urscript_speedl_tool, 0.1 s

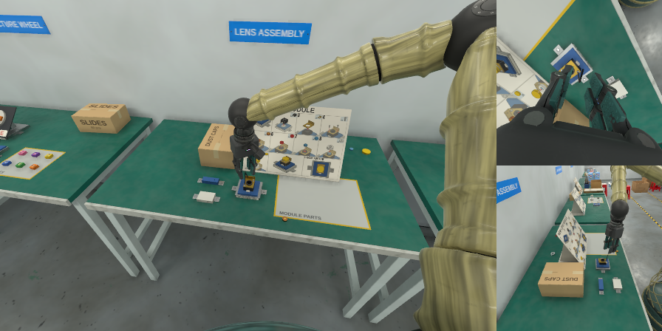R -11 518 582, 1 99 11, -91 5 -40, 33. Base. Camera 667, 0 65 76, 100 0 0

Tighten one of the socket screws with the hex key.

speedl(in_tool([0.001, -0.001, 0.018, 0.00, 0.00, 0.00]), a=5)
rq_move(197)
set_base([0.000, 0.000, 0.00])
